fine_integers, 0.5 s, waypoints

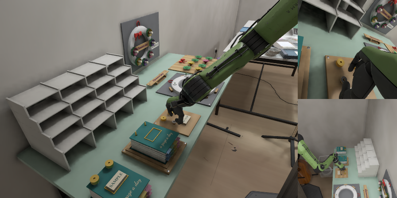R 294 -498 24, 0 -1 -100, -23 -97 1, 16, tips 17 25 106, 17 69 108, 6 44 74, -10 40 67. Base. Camera 729 -47 518, -48 -70 -53, -80 60 -5
29421,-49848,2400,31092,-3552,-45,1602,1676,2525,10638,1724,6889,10795,581,4363,7437,-1012,4009,6659,0,0,0

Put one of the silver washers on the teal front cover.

29408,-49833,515,31315,-3590,80,1571,1678,2577,10594,1724,6878,10798,596,4363,7458,-1015,4010,6601,1,0,0
